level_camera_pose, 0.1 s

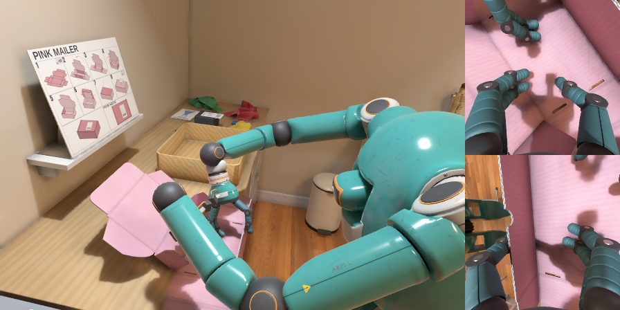R 46 597 719, 33 85 -41, -89 43 18, 77, tips 0 -50 145, 12 48 147, -12 40 145. L -48 596 646, 26 90 36, 67 10 -73, 41, tips 0 29 145, 12 -29 147, -12 -29 146. Base. Camera 635, 3 44 90, 100 -7 0
R511649430533585459411543518077t500500500i500500500m500500500 L488649412526590536567510427041t500500500i500500500m500500500 B500500500

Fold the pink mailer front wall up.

R514653430529587460410539518084t500502500m500518502 L490636409523589540574510434059t500510501i500491500m500492501
